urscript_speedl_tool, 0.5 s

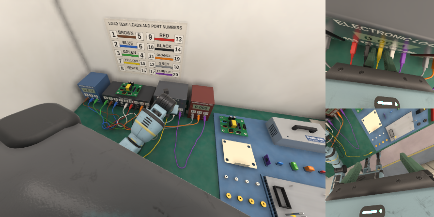R 339 123 117, 0 100 0, 89 0 -46, 110. L 34 565 498, 10 85 52, 98 1 -21, 24. Base. Head 28 47. Camera 616, 0 73 68, 100 0 0

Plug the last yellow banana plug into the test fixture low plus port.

speedl(in_tool([0.000, 0.000, 0.000, 0.00, 0.00, 0.00]), a=5) # right
rq_move(0) # right
speedl(in_tool([-0.003, 0.004, -0.034, -0.02, 0.00, 0.03]), a=5) # left
rq_move(200) # left
set_base([0.000, 0.000, 0.000])
set_head([0.00, 0.00])
